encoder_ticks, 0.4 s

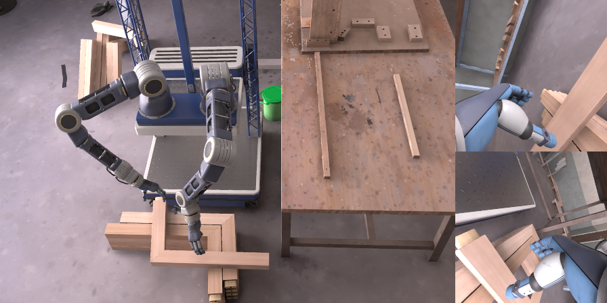R joints 63 93 22 117 -107 -3 -55, 436 -176 306, 24 3 -97, -14 99 0, 76, tips 12 -5 104, 18 84 105, 4 84 105, -11 85 102. L joints 10 93 30 99 32 -62 -56, 665 61 307, 0 28 -96, -100 0 0, 77, tips 12 5 104, 18 -83 105, 3 -84 106, -11 -84 102. Torso joints 279. Camera 1668 393 2042, -65 -11 -75, -7 99 -8
2766,3105,2295,3378,833,2010,1419,76,12,-5,104,18,84,105,4,84,105,-11,85,102,2165,3102,2384,3175,2407,1346,1411,77,12,5,104,18,-83,105,3,-84,106,-11,-84,102,279

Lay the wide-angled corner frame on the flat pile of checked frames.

2767,3102,2297,3383,843,2011,1410,77,13,-6,104,18,83,105,4,84,105,-11,84,102,2166,3099,2385,3177,2409,1346,1409,77,13,6,105,18,-84,106,3,-84,106,-11,-84,102,279
